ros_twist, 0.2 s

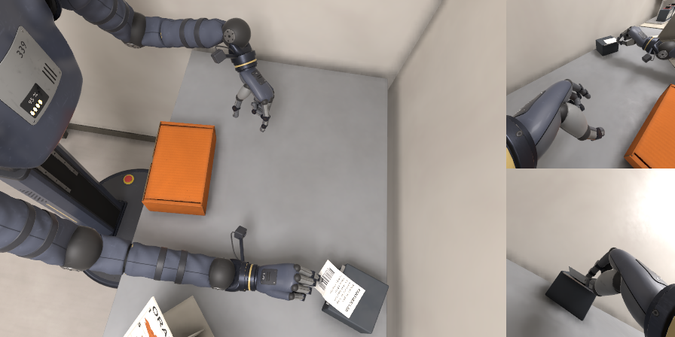R 696 -184 897, 88 5 -47, 47 3 88, 0, tips 15 43 123, 16 53 125, 7 44 64, -10 42 57, -22 41 52. L 469 193 929, -15 -45 -88, -93 37 -3, 47, tips 15 -4 124, 15 -89 126, 6 -44 74, -10 -40 66, -22 -39 59. Base. Camera 550 -309 1732, -5 41 -91, 98 18 2

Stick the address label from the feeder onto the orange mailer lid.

right_twist: {linear: {x: -0.063, y: 0.022, z: 0.078}, angular: {x: 0.00, y: 0.00, z: 0.00}}
right_gripper: {position: 0.000}
right_thumb: {thumb_x: -0.004, thumb_y: -0.031, thumb_z: 0.012}
right_index: {index_x: -0.005, index_y: 0.031, index_z: 0.012}
right_middle: {middle_x: 0.000, middle_y: 0.005, middle_z: -0.005}
right_ring: {ring_x: 0.000, ring_y: 0.000, ring_z: 0.000}
right_little: {little_x: 0.000, little_y: 0.000, little_z: 0.000}
left_twist: {linear: {x: 0.000, y: 0.000, z: 0.000}, angular: {x: 0.00, y: 0.00, z: 0.00}}
left_gripper: {position: 0.047}
left_thumb: {thumb_x: 0.000, thumb_y: 0.000, thumb_z: 0.000}
left_index: {index_x: 0.000, index_y: 0.000, index_z: 0.000}
left_middle: {middle_x: 0.000, middle_y: 0.000, middle_z: 0.000}
left_ring: {ring_x: 0.000, ring_y: 0.000, ring_z: 0.000}
left_little: {little_x: 0.000, little_y: 0.000, little_z: 0.000}
cmd_vel: {linear: {x: 0.000, y: 0.000}, angular: {z: 0.00}}
